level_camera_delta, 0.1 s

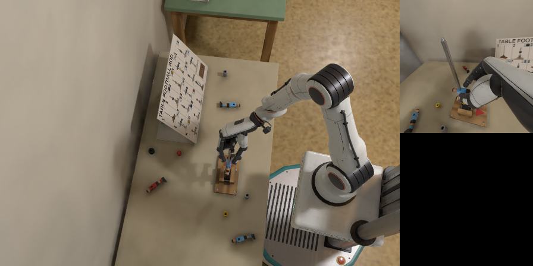R 58 1550 486, -14 75 -65, -98 -1 20, 11, tips 23 44 177, 23 88 178, 9 64 90, -14 60 80, -32 59 73. Base. Camera 1759, -4 93 36, 100 4 0

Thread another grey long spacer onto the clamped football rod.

R505485525500500500509t499494500i499506500m499499509r500498508l501498507 B500500500
